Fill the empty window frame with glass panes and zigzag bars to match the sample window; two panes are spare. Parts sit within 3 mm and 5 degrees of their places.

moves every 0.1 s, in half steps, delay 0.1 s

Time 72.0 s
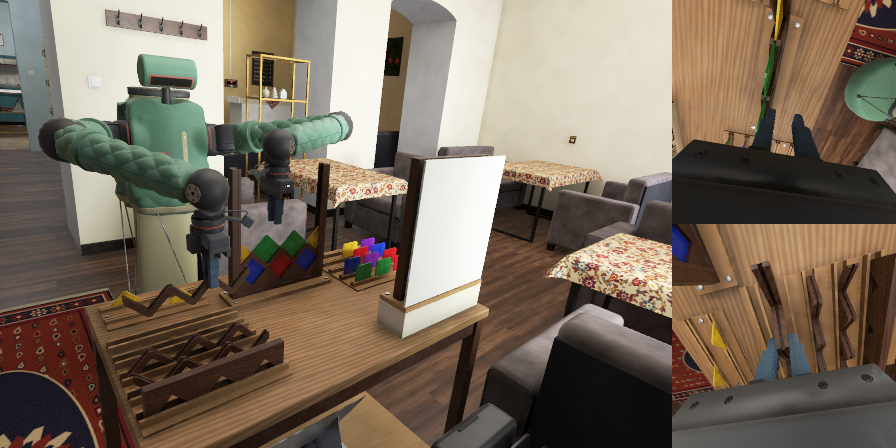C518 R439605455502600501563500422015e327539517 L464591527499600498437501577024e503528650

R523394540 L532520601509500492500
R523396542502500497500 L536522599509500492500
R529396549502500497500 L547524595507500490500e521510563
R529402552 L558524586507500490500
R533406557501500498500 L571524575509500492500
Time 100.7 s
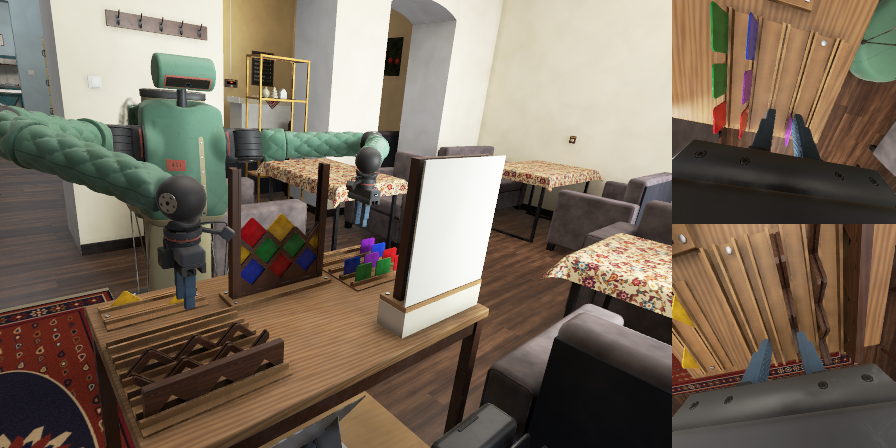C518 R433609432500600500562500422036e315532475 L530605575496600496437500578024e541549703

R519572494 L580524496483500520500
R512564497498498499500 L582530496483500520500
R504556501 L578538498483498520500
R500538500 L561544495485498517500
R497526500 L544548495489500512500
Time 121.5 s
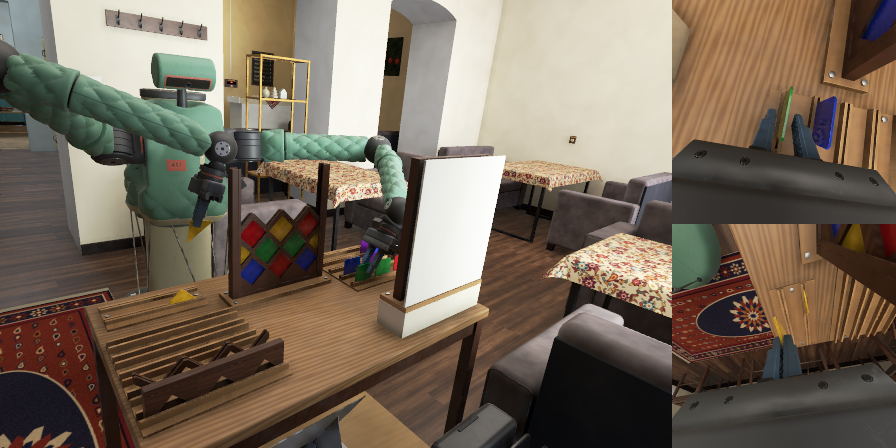C518 R415591508477595481563500422002e311499485 L532630536458584466437500578024e546551677

R584444562525500469500e526516495
R587446554525500469500
R592448543525502469500
R595452533525502469500
R601454525525500469500
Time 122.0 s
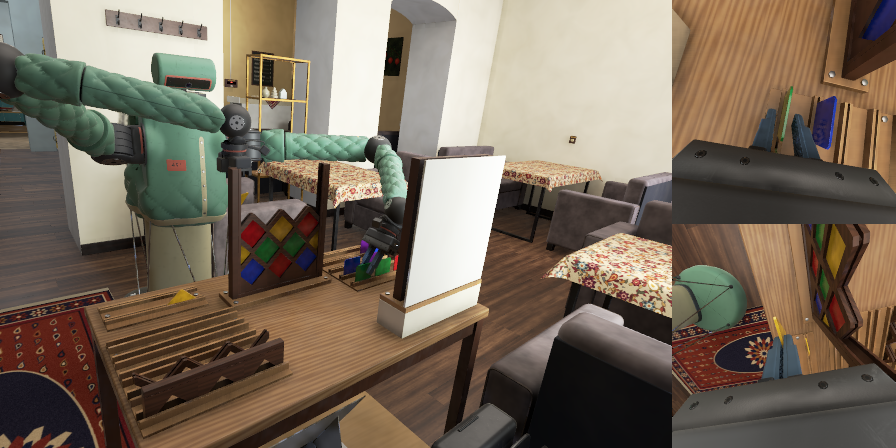C518 R438576523503600503563500422002e316502484 L533630536458584466437500578024e546551677

R601454517525500469500
R605456515524500468500
R608464515524500468500
R612470513524500468500
R605490515523502472500
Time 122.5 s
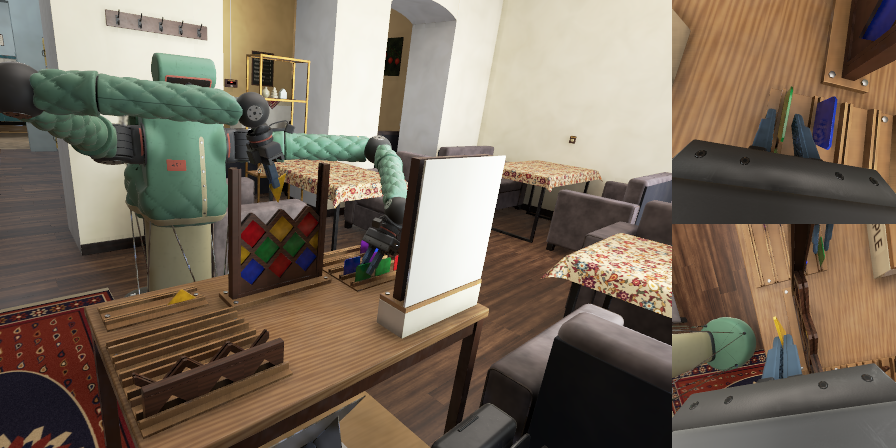C518 R466565528530592524563500423002e327512481 L533630536458584466437500578024e546551677

R590516516518502479500
R569538518512500484500
R543546516
R524544515
R513536512
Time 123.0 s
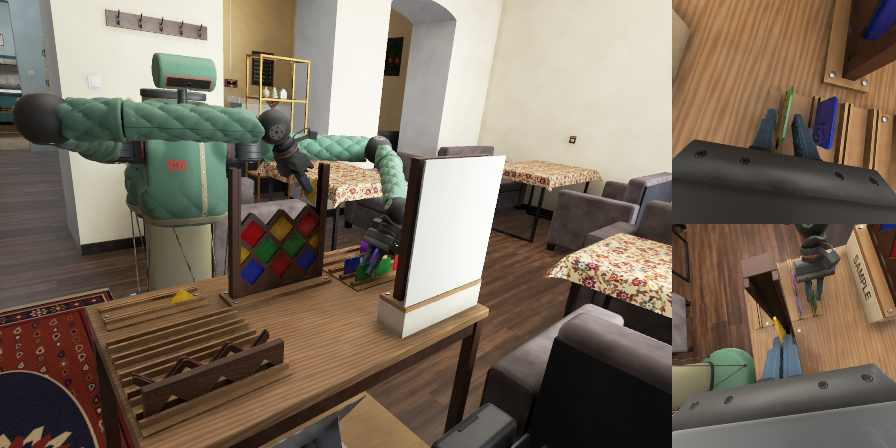C518 R487570533544582536563500423002e340526480 L533630535458584466437500578024e546551677

R509524512
R507514508
R502506504
R497502500
hold
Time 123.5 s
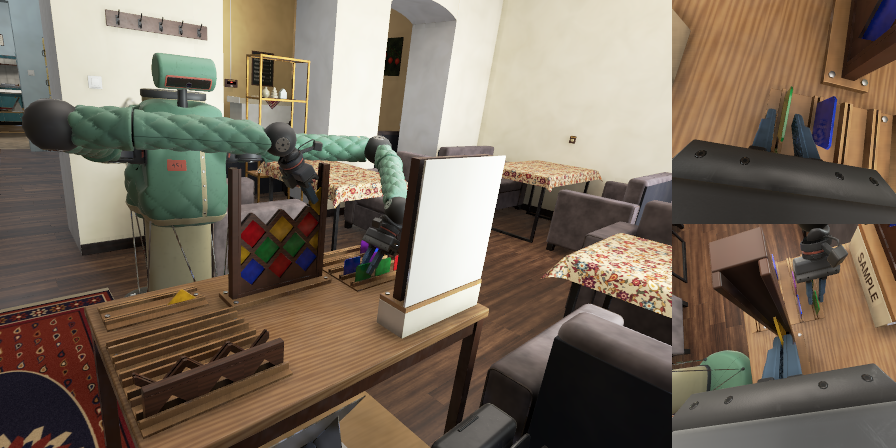C518 R490576535544582536563500423002e344528481 L533630536458584466437500578024e546551677

hold
hold
R497500500
R496502502
R498506503
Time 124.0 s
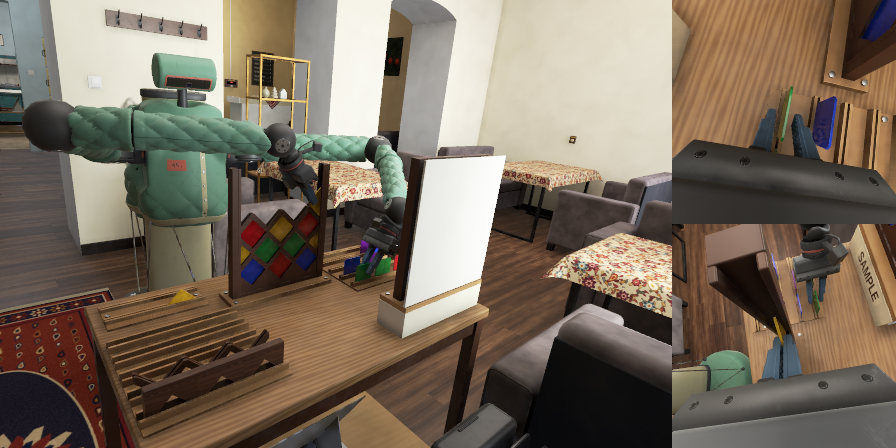C518 R490577535544582536563500423002e344528481 L533630536458584466437500578024e546551677

R498506503
R499506502
R497504500
R497502500
hold
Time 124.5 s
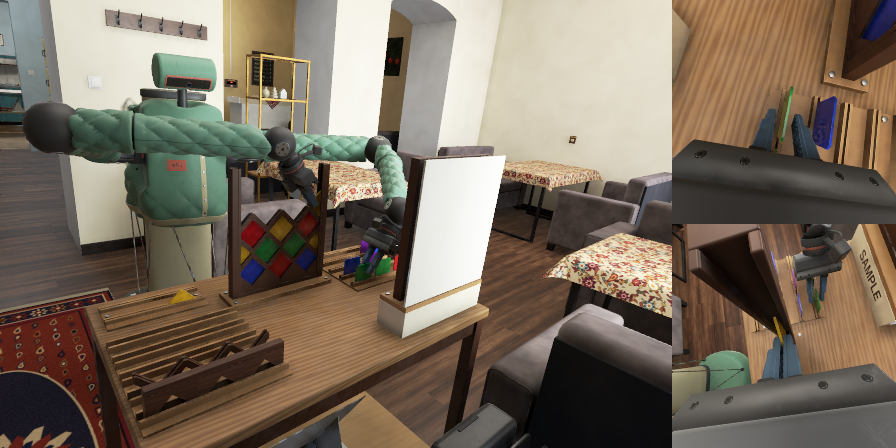C518 R490579535545582536563500422002e344529480 L533630536458584466437500578024e546551677

hold
R496500502500502500522 L497496500500500500476
hold
hold
hold
R496488499 L499490502
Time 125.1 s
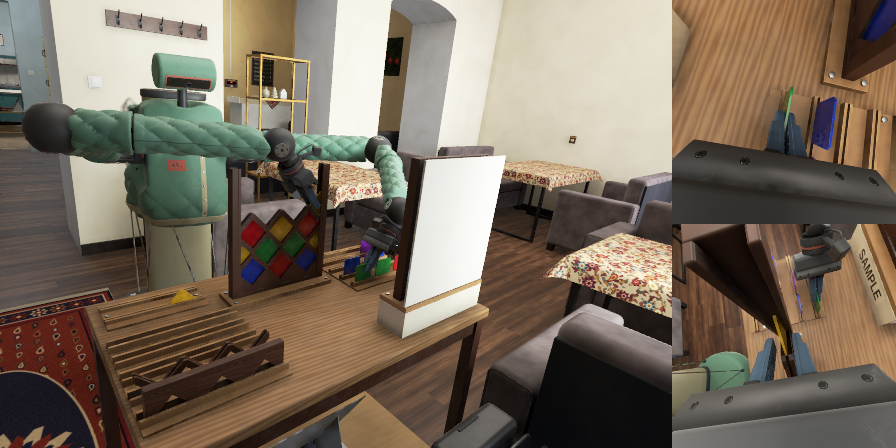C518 R490580535545582536562500422024e344530480 L532630536458584466437500578002e546551677

R492476497 L499480502
R481464496 L496464502
R462456494 L492450504501500498500e499482494
R436466495e453490490 L482436511502500497500
R407490501 L468424524504500495500
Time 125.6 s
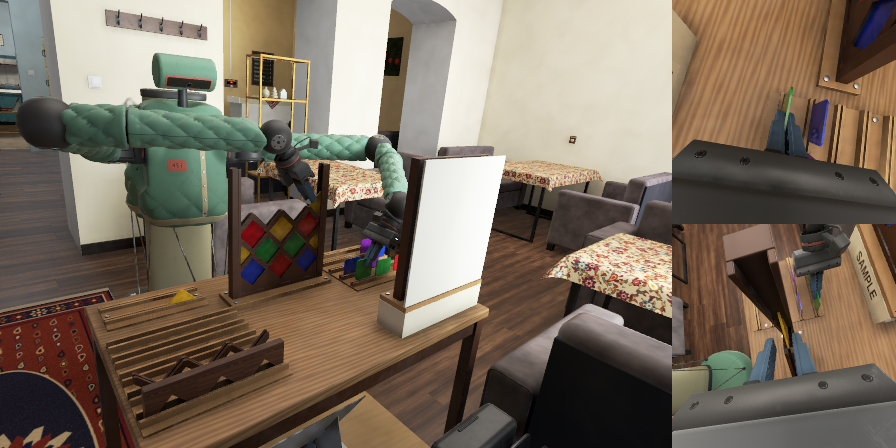C518 R487574534545582536562500422024e339527480 L532624536458584466437500578002e545549678

R391514507500498500500 L456422537506500492500
R388528507 L446424543510500490500
R392536502 L441424546510500490500
R394542496503500500500 L437424548511500488500
R396544486504500498500 L433424550511502488500
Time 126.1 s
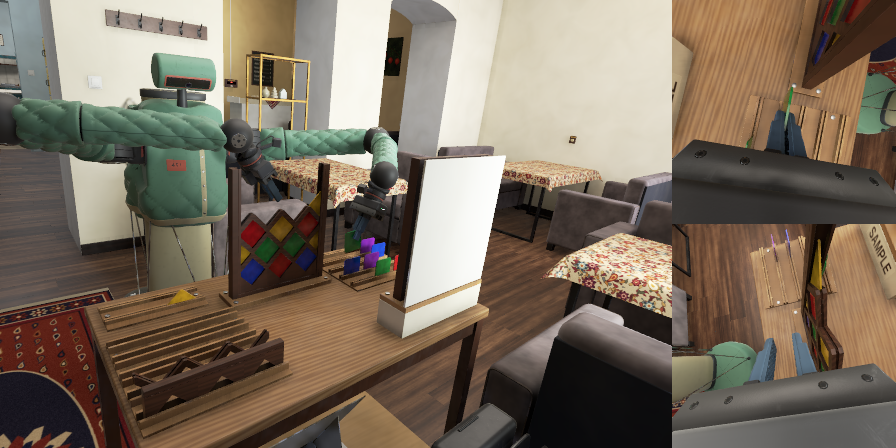C518 R460577535545582536563499422024e315527476 L521604545465589471437500577002e544543687

R402546468502500497500 L433424547511502488500
R410548451504500495500 L434422543511500488500e496470502
R419550441506498495500 L434420539511500488500e496464492
R427550434506498495500 L435420531511500488500e496458482
R432552427505500494500 L434418526512500487500
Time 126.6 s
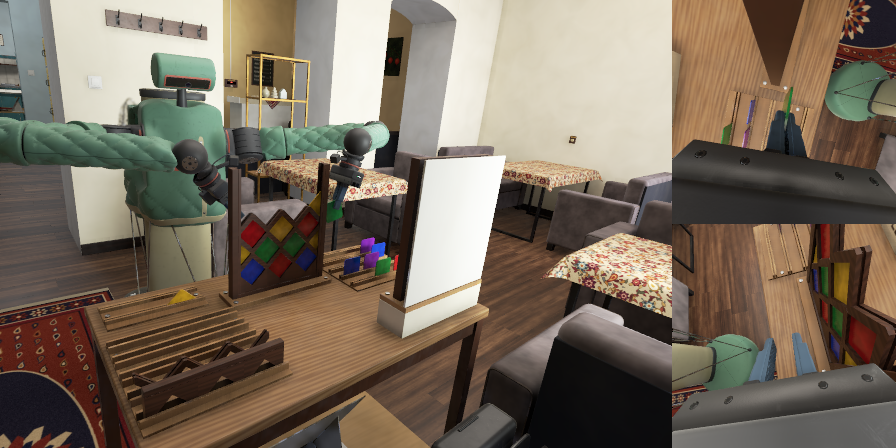C518 R435590525548578539563500422024e286540474 L504584557475595479437501577002e542536692

R437552424505500494500 L430418511515502483500
R444552424506500492500 L431426489519502481500
R448556419506500492500 L435442460520500480500
R449558418506500492500e448552517 L444462431519500477500e479410356
R452560420509500492500e455548517 L453480416519500477500e469414346
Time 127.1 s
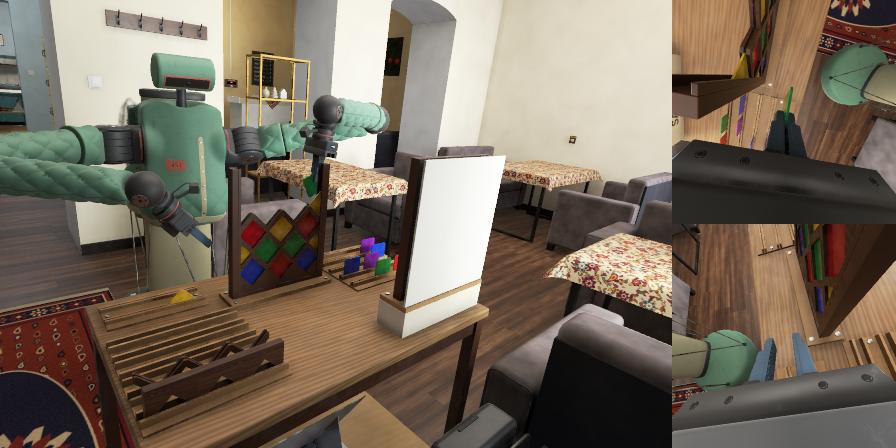C518 R419605504553573543563500422024e264556479 L487566556491599493437500578002e540519677

R454562424509500492500 L461492407518500476500e462428343
R459562435506500492500 L472502410515500479500e459448353
R469562447505502494500 L480508419514500481500
R485560469504502495500 L489518435511500486500
R500556490 L495530449507500488500
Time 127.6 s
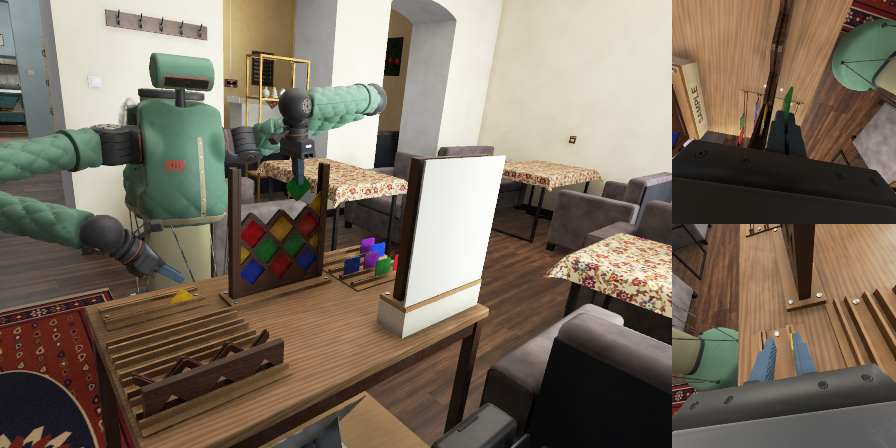C518 R409622485558565548563500422024e254568483 L478565533511599510437499577002e531501640

R509544504 L501534468503500492500
R513530509498500499500 L501532486
R508516509 L501524498
L500516503500502500500
L498506503
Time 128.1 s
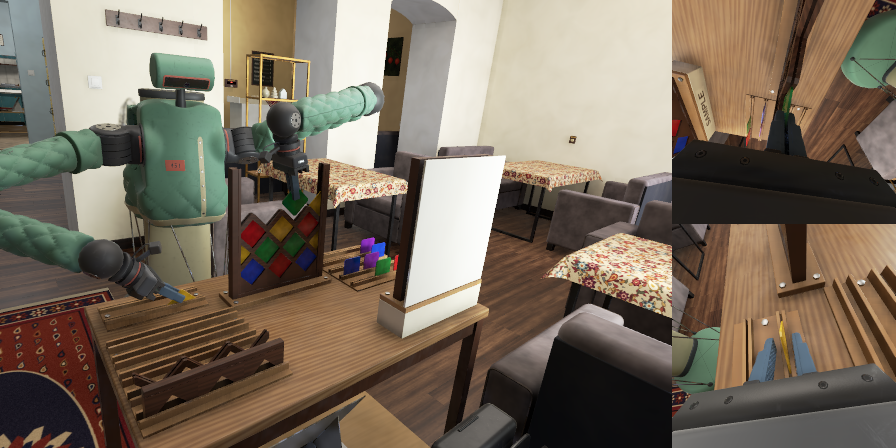C518 R410634484560564548563500422024e255574483 L477573524516598513437500577002e527502628

L498502503500500500500
hold
hold
hold
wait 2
R505496504 L505498504
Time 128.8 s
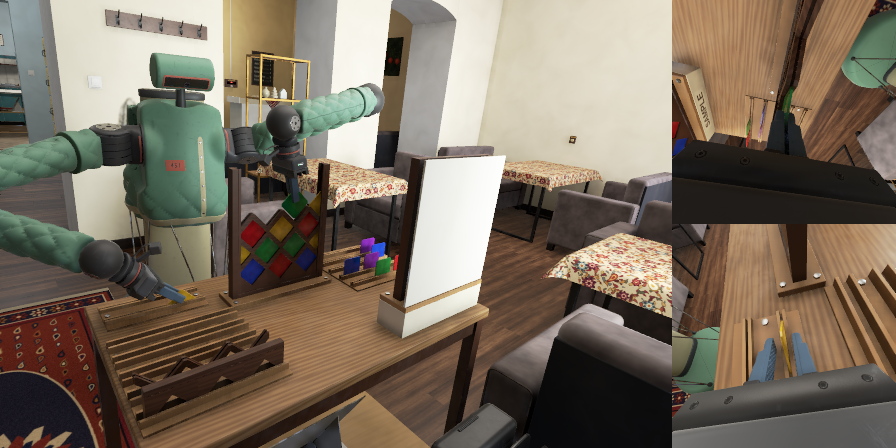C518 R409634484560564548563500422024e255574483 L477574524517598513437500578002e528502628

hold
hold
R500498503
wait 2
L500502503
L498508503
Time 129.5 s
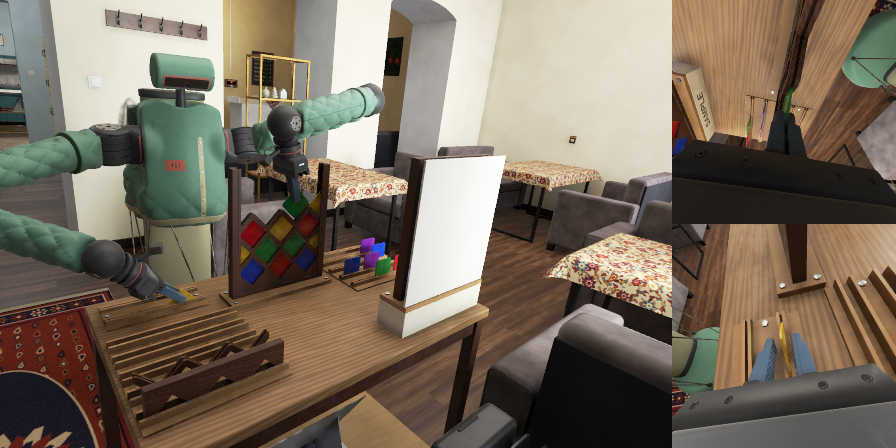C518 R410634485560564548563500422024e255574483 L477574524517598513437500578002e528503628

L498510503
L499508502
L500506503
L500506503
hold
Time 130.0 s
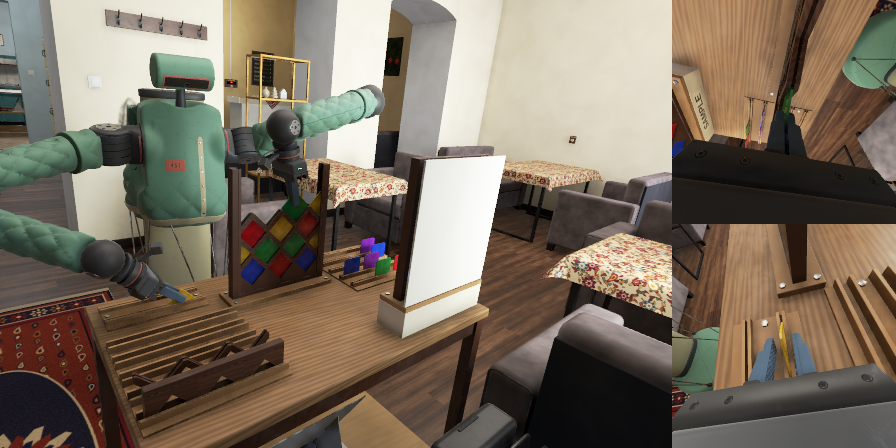C518 R410634485560564548563500422024e255574483 L477577524517598514437500578002e528504627

hold
hold
hold
R500496503500500500476 L500500503500500500522
hold
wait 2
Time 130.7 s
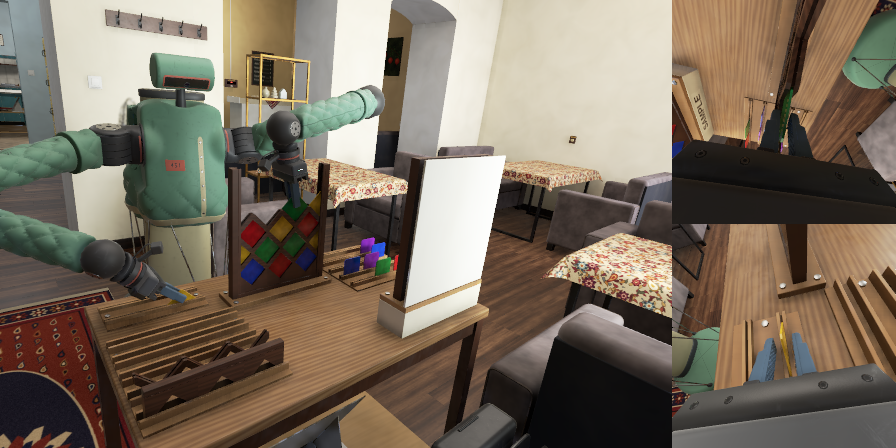C518 R410634485560564548563500422024e255574483 L477578524516598514437500578023e528504627

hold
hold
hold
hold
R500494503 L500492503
